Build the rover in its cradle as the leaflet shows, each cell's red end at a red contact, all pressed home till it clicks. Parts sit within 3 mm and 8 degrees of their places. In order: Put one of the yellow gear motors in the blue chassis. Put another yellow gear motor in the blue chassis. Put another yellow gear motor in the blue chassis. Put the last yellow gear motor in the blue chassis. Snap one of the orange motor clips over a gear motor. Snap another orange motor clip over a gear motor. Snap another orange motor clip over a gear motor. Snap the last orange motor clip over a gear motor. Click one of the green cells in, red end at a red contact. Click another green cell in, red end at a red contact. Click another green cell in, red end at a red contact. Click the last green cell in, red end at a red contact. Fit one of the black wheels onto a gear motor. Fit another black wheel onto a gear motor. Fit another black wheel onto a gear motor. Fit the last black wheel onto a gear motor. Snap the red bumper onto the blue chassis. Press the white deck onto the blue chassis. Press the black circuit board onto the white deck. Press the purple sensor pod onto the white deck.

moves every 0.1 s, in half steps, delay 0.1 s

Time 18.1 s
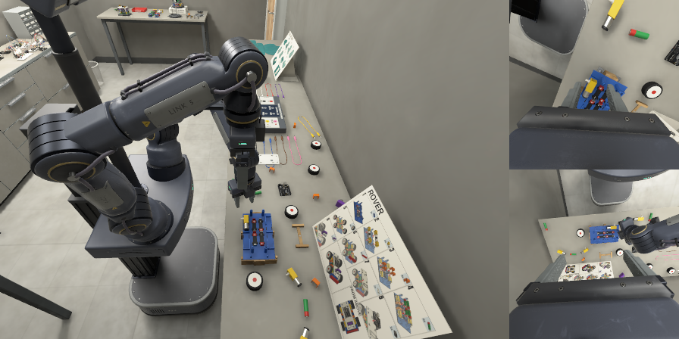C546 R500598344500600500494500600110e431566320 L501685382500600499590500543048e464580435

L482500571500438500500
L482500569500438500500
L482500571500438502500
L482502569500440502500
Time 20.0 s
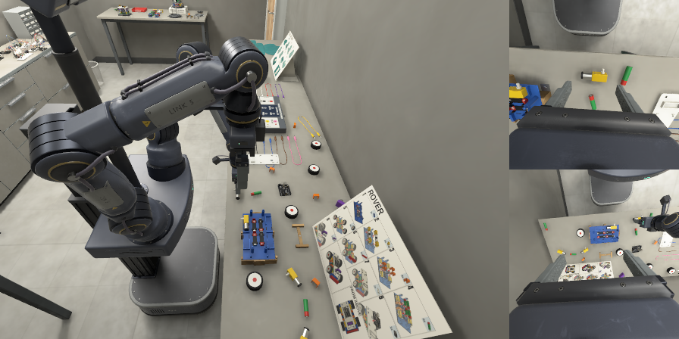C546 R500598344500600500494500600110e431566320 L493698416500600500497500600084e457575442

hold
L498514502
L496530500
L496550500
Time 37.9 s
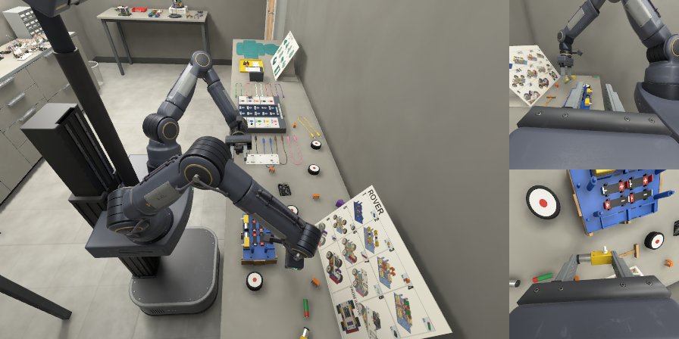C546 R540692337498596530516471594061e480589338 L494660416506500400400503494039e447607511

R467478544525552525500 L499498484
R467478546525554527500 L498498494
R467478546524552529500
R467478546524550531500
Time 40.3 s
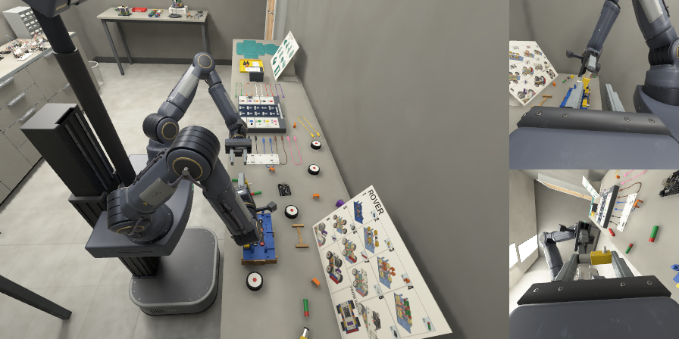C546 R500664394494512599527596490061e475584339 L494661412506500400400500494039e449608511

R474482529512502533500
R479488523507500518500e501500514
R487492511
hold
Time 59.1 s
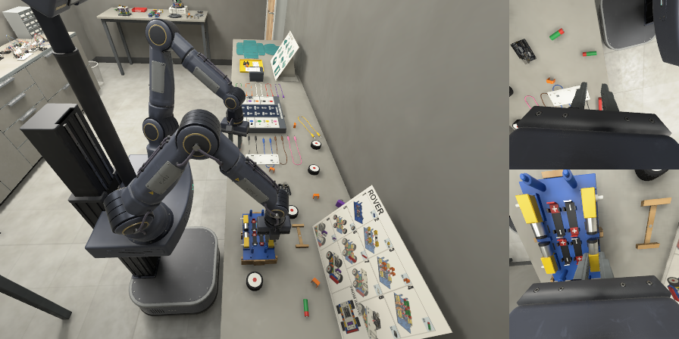C546 R527702354500600502600499506017e475584356 L488670448500600500403500525026e427566468

R498520500
R498518500
hold
hold
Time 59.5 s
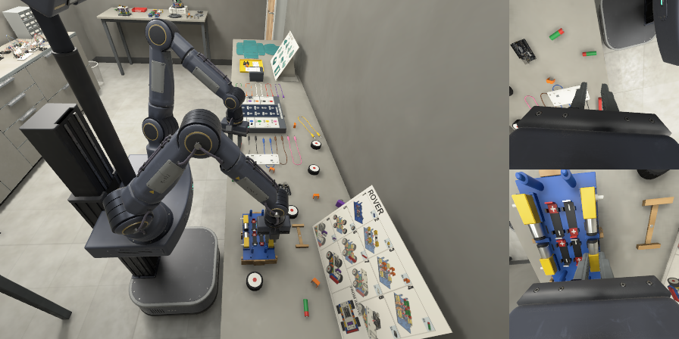C546 R527702354500600500600500506017e475585357 L488670448500600500403500526026e428566467

R498508500
R498500500500500500510
R498500500500500500509 L498498500
hold
hold
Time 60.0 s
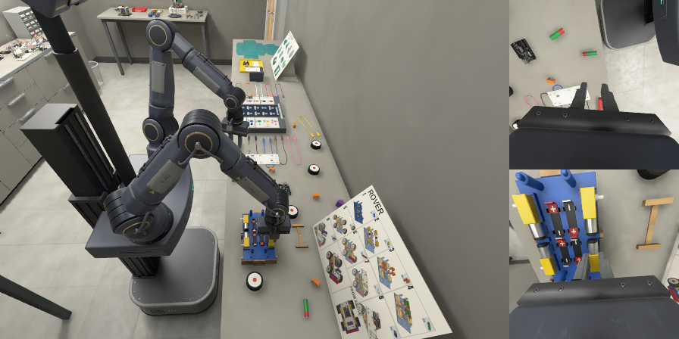C546 R527702354500600500600500506023e475585357 L488670448500600500403500525026e427566467

R498496500 L500498500
R498484498 L510502501
R498468498 L524508503500502500507
R496442498500498500500 L546516509500504500500
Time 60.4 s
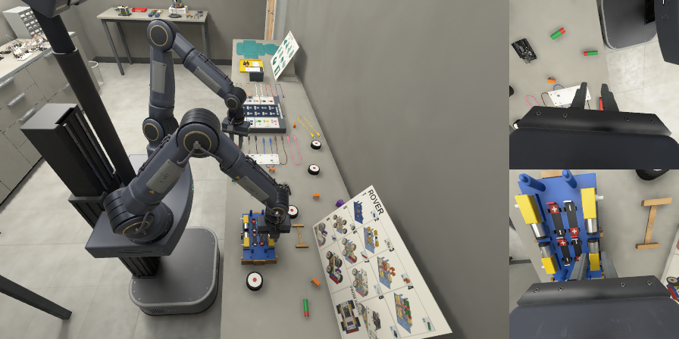C546 R527701354500600500600500506026e475584357 L490670448500600500403500526026e428566467

R492420492500496500500 L569520512500506498515
R474418470500492500500 L585526513500510498500
R453430445500486500500 L595530515500512500503
R438450428500484500500 L597530515500510500500
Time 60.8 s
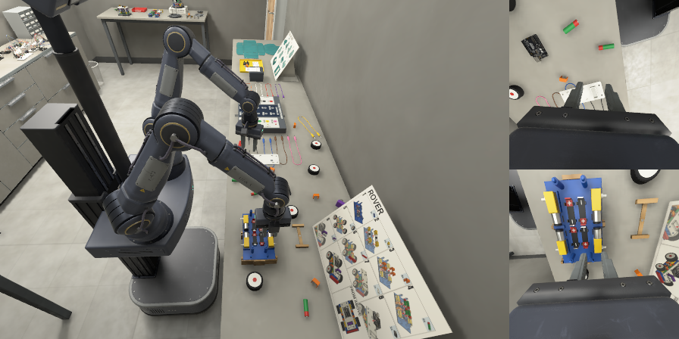C546 R523685349501600500599499511026e465576353 L506675451500600500405500531044e441569464

R430466420500484502500 L595530515500510498500
R428472418500482502500 L593534513500512498500
R427472416500482500500 L589544513500510498500
R427472416500482500500 L563560512500508498500
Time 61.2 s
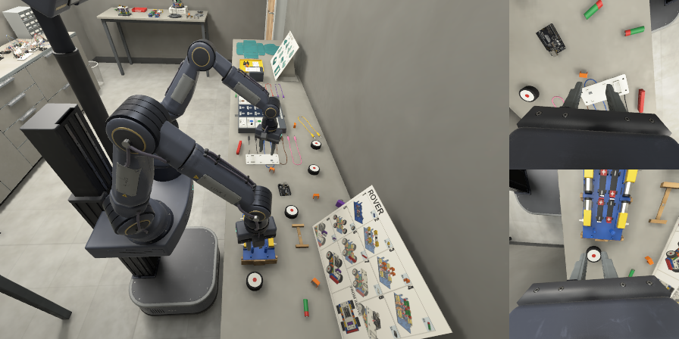C546 R509677332500600500597499523026e451568340 L527683454499600500408499539044e460578461

R428472418498484502500 L534568506500506498500
R432474424498484502500 L514556503500504498500e534534506
R438476432500486500500 L504536500
R453480447500492500500 L498516502
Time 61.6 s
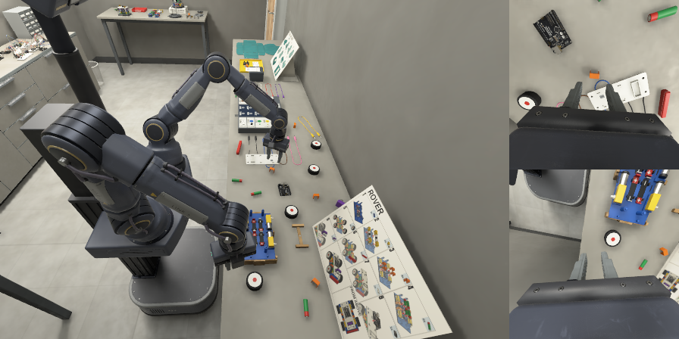C546 R496673318500600500594500534026e435565326 L534694455500600500409500542044e472588461

R472488468
R487494485
hold
hold
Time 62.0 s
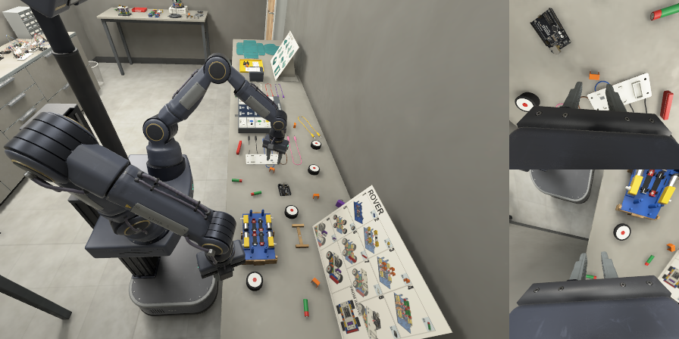C546 R489670309500600501593500537026e426566319 L534697455500600500409500542044e472589462

R498498502500498500500
hold
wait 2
R498500500
L498506500
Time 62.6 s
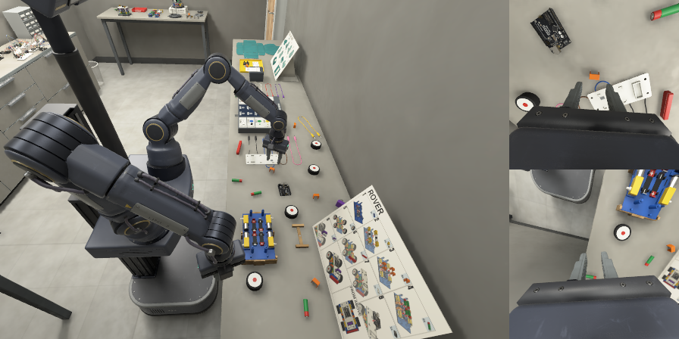C546 R489670310500600501593500538026e426566319 L534697455500600500409500542044e472589462

L498520498
L498538498
L496558498
L496562500
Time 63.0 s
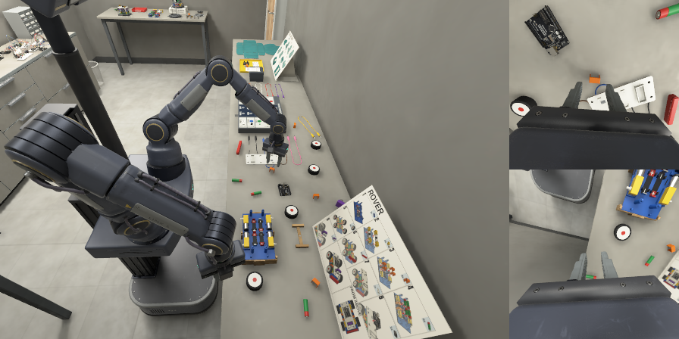C546 R489670309500600501593500538026e426566319 L534702455500600500409500542044e474591461

L498550500
L500526502
L498510500
hold
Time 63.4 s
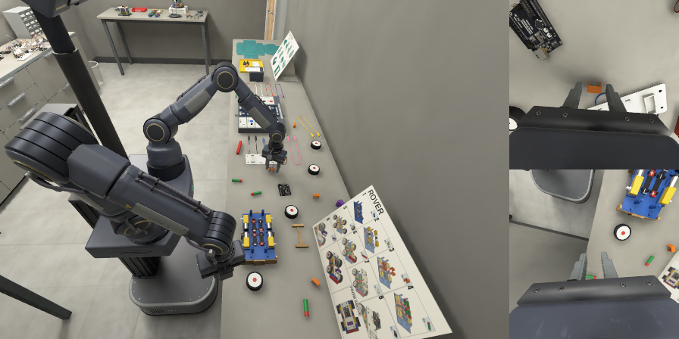C546 R489670309500600501593500538026e426566319 L534712455500600500409500542044e479596461

L498498500
L498498500500500500460
L498498500500500500460
L498498500500500500460
hold
L500498500500500500470
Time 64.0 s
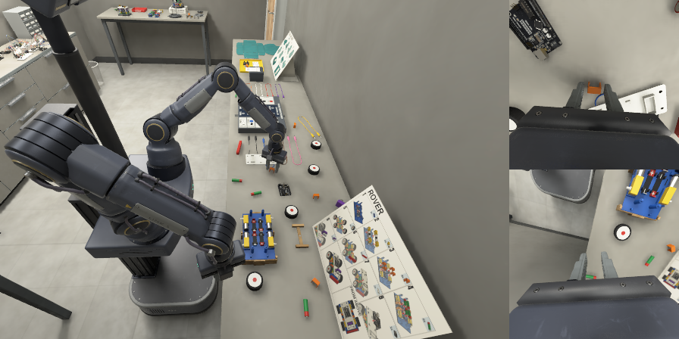C546 R489670309500600501593500538026e426566319 L533712455500600500409500542030e479597461

hold
L498500500
hold
hold
hold
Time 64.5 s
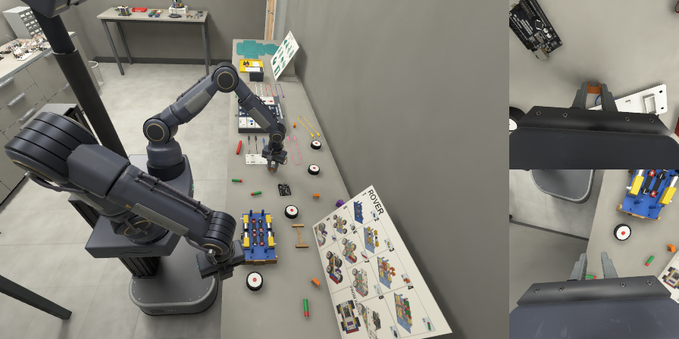C546 R489670309500600501593500538026e426566319 L534712455500600500409500542023e479597461

hold
L498486502
L498470502
L498446498
L495426490500496500500
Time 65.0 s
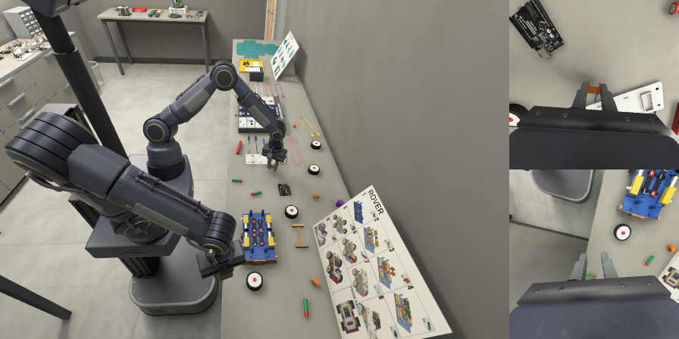C546 R489670309500600501593500538026e426566319 L533708455500600500409500542023e478595461

L484426463500492500500
L476438435500488500500
L469458412500486500500
L465474404500484500500
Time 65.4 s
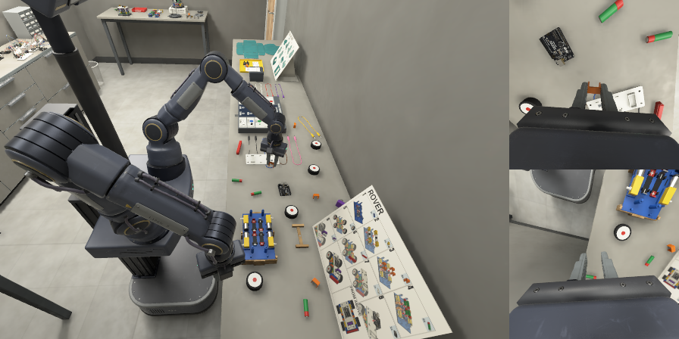C546 R489670309500600500593500538026e426566319 L530693445500600500407500536023e471586457

L465482402500484500500
L463482400500484500500
L463482402498486502500e486488455
L463480400498486502500e484490455
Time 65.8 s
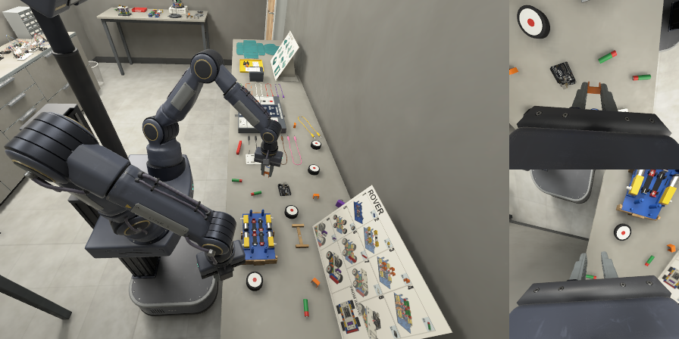C546 R489670309500600500593500538026e426566319 L523690423500600501403500525023e467581445

L465482404500486500500e485490451
L463480402500486500500
L463480402498486500500
L465482404498484500500
